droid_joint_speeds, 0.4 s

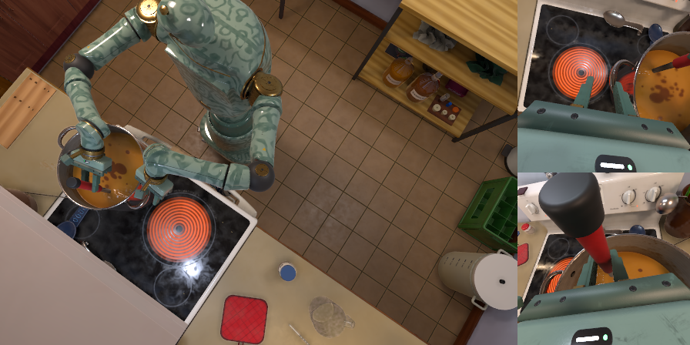R joints 95 20 -70 88 73 -90 -102, 649 -37 310, 77 21 -60, 25 -97 0, 25. L joints 116 36 -92 103 -133 98 36, 560 142 299, 57 -3 -82, -4 -100 1, 36. Torso joints 369. Base. Camera 422 476 1338, -13 -9 -99, -59 81 1

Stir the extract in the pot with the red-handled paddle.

[-0.08, 0.60, 0.09, 0.59, 0.19, -0.05, -0.01, 1.00, 0.00, 0.01, 0.00, 0.00, 0.00, 0.00, 0.00, 0.67, 0.000, 0.000, 0.000, 0.000]
